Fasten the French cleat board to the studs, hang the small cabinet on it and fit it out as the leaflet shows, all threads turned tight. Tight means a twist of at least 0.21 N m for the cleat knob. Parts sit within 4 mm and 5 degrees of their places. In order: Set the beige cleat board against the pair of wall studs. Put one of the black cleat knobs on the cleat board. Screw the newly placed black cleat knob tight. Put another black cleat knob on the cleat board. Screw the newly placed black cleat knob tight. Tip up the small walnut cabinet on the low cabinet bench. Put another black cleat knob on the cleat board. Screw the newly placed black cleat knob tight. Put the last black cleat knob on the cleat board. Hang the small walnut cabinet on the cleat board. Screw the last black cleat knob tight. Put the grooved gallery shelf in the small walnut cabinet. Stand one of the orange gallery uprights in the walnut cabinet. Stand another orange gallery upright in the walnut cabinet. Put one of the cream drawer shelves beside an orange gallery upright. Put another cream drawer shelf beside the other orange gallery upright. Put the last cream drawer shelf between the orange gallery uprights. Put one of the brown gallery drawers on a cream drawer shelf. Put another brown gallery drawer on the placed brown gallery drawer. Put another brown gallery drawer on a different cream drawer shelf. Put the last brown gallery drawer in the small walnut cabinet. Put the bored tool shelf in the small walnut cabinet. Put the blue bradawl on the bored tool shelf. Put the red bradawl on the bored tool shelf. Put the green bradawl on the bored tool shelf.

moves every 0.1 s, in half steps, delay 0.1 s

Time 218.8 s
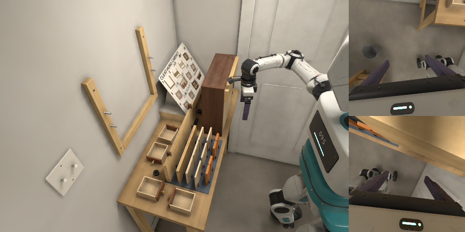C545 R564713463500600500513500599128e627665498 L523713280500600500513500599128e580662233

hold
R500494500 L500494500
R500480500e500482500 L500482500e500482500
R500468500e500464500 L500468500e500464500
R500466500e503458500 L500464500e500460500
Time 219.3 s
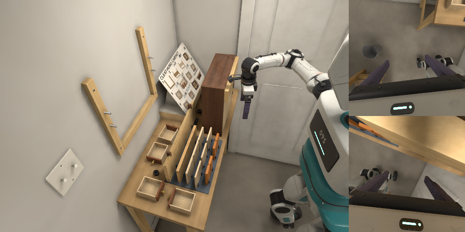C545 R564710463500600500513500599128e627664498 L523710280500600500513500599128e580660233

R500474500e500470500 L500474500e500472500
R500488500 L500488500
hold
hold
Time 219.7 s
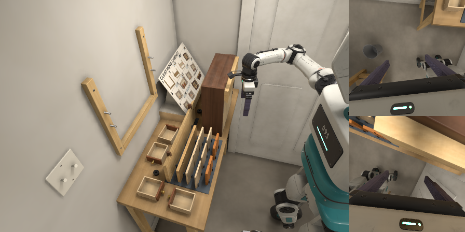C545 R564706463500600500513500599128e628657498 L523706280500600500513500599128e580654233

hold
hold
R498500484495504504460 L501500504497506502460
R494502464488512507460 L500498510494514505460
R492500438476522508460 L498498520489526509460
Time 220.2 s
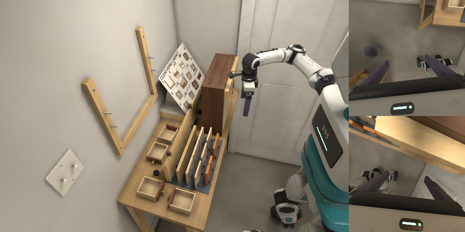C545 R563706462499600499514501599128e628657498 L523706280499600499515501599128e580654233

R486494414467530510500 L493498531487532515500
R481486398461536505460 L485498542487534523500
R479480392460542498460 L476500554491534530500
R472478400467540487472 L468502566496530536460
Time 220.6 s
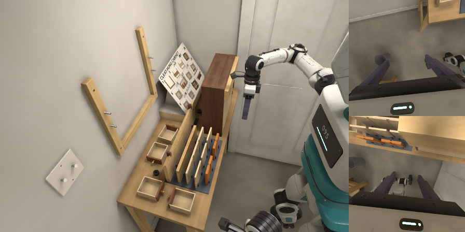C545 R561705445491597478534524591067e629657498 L522705287487599491535513593120e576655235

R467478412477536480500 L464504577504522540460
R456486430495530481500 L462504588512514541460
R442494449513524487500 L465504595519510541500
R427504471530518502500e384506449 L471504596526504536500
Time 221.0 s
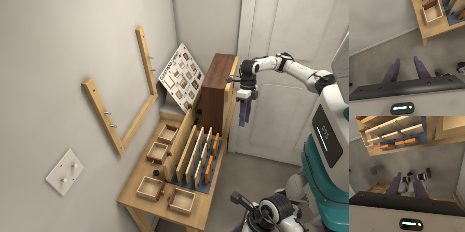C545 R555701427493593465558532575039e610667493 L515706300461592495545524586049e572657237

R415508492541514516500e407476456 L476504590529496531500
R411508516546508533500e441458473 L483500579527492525500
R412508531546500543500e465464484 L486498569524490517500
R418504541543488548500 L487496558521488514500
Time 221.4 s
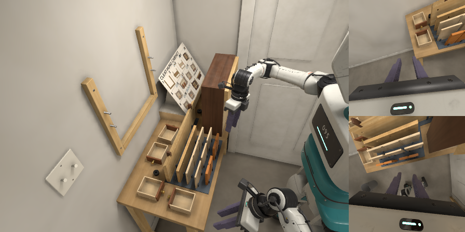C545 R536702423482598494566517573039e589663484 L509706322437577511538518591040e568663242

R423500545538480549500 L486496547519486511500
R436500542538468549500 L488492540516484510500e471516535
R451500535539458546500 L488490537515480509500
R473500521532454538500e564518534 L491490530513482507500
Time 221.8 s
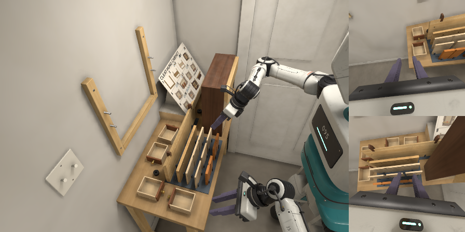C545 R520702431449584516550514586039e590662485 L506705333429569514527508596040e561669250

R492502509528456529500e566514532 L493492523511484507500
R502502499522464521500 L494492515507488505500
R505502496514476512500 L496494508505492503500
R503502498507488505500 L497496502
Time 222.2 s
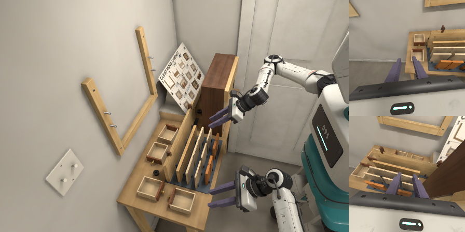C545 R516703434426567512519502598039e602665491 L504703339425565511515501599040e556672257

hold
L500500500500500500500
hold
hold
R500488497
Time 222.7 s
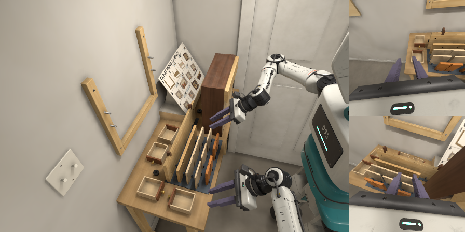C545 R517703433424564510513500599039e604665492 L504703339424564510513500599040e555672258

R499474496
R499454488
R498436484
R498418481
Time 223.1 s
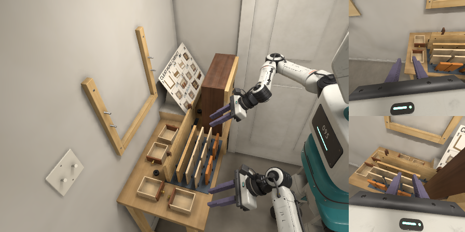C545 R516695432424564510513500599039e602663491 L504703339424564510514500599040e555672258

R497406480e458460482
R496402478e455458482
R496402478e454456477
R497404477e456454473 Le500502500
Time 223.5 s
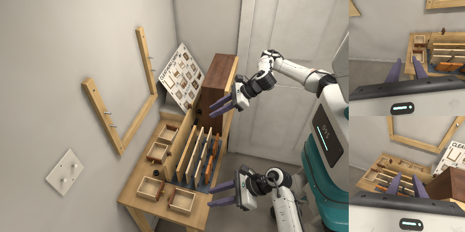C545 R516675427424565510513500599039e594655488 L504703339424564510513500599040e555672258

R496402478 L498496501
R497414480
R496426482
R497448487e485464484
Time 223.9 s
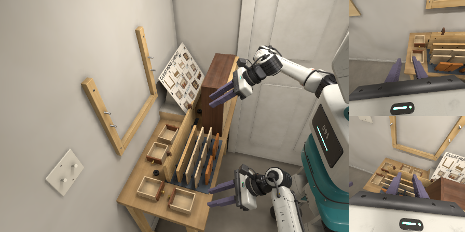C545 R515655422424565510513500599039e585645482 L504703339424564510514500599040e555672258

R499468493e497470492
R500484497e500484497
hold
hold
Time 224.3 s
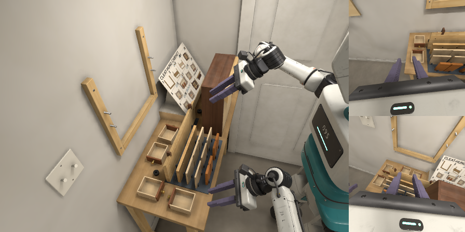C545 R515649421424565510513500599039e583639479 L504703339424564510514500599040e555672258

L500500500
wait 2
B500500503
B502500512
B504500526
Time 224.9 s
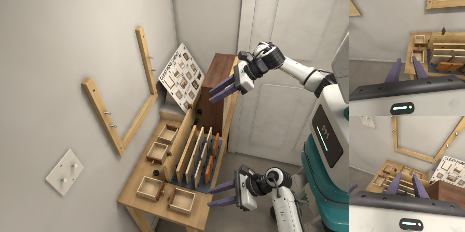C545 R515649421424565510513500599039e582639479 L504703339424564510513500599040e556672258

R498500497 B505500539
L499500496 B506500550
L501500497500498500500 B508501560
R499500498 B509501567
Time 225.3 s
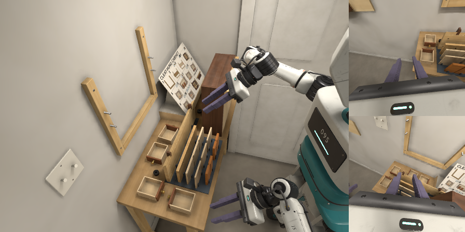C545 R505649404424565500500500600039e568639472 L506703321423564500500500600040e565672250

L499502498 B509501572
B509500574
R502498499 B509500574
B509501571
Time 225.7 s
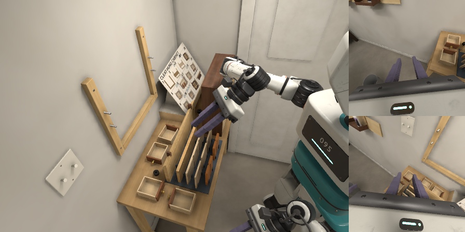C545 R495649374425565484478500598039e541639455 L513703294425564483477500597040e586672237

B509501566
B508500558
R500500502 B506500548
B504500536
